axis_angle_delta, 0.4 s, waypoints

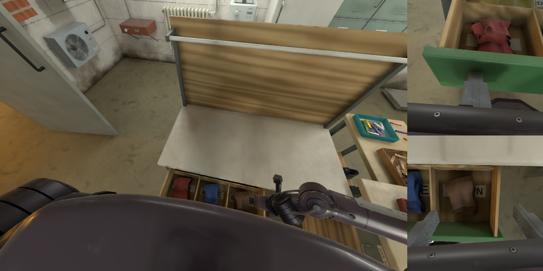R 262 -215 876, 24 2 -97, 9 -100 0, 110. L 154 218 735, 78 0 -63, 0 -100 -1, 0. Base. Head 12 56. Camera 118 14 1526, 55 11 -83, 20 -98 0

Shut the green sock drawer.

right position: 0.1 0.0 0.0; rotation: 0.14 0.99 0.03 0.1
left position: 13.5 -0.1 0.0; rotation: -0.08 -0.97 0.23 0.7
base: 0.0 0.0 0.0
